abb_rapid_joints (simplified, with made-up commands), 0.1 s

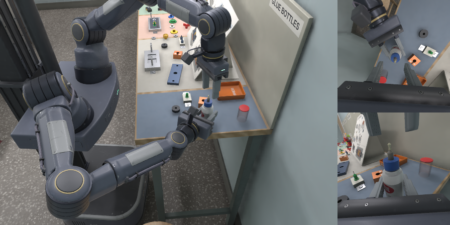R joints -119 -78 -116 103 3 17 73, 553 -100 42, 49 85 -17, 87 -50 0, 40. L joints -27 63 25 47 -37 85 -105, 551 -110 150, 3 -3 -100, -47 88 -4, 50. Torso joints 485. Base. Camera 486 -771 681, -8 72 -69, 100 8 -3
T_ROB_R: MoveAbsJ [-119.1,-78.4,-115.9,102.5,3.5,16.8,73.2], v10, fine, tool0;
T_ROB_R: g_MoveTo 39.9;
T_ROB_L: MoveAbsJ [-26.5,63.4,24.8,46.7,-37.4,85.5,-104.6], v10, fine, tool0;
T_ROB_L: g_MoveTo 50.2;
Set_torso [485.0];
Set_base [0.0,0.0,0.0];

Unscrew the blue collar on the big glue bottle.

T_ROB_R: g_MoveTo 32.4;
T_ROB_L: MoveAbsJ [-25.0,66.0,25.8,49.2,-39.4,83.5,-114.0], v300, fine, tool0;
